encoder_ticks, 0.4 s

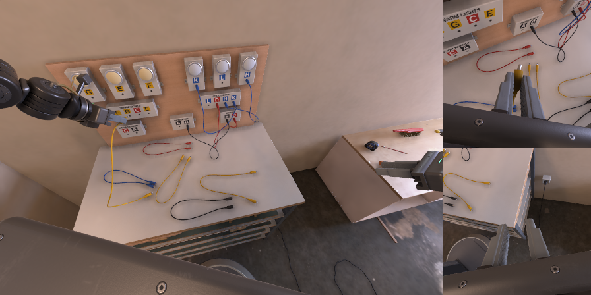R joints 76 83 -72 119 -55 8 81, 485 -390 333, 44 48 -76, 74 -67 1, 25. L joints 128 85 -121 125 -58 -10 114, 493 461 357, 61 -15 -78, -23 -97 0, 11. Torso joints 873. Base. Head 12 50. Camera 125 17 745, 63 14 -77, 21 -98 0
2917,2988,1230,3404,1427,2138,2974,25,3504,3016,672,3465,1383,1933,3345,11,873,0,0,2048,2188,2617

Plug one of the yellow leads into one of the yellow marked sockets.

2918,2987,1231,3402,1426,2139,2973,25,3298,2886,644,3294,1491,1769,3545,0,873,0,0,2048,2188,2617
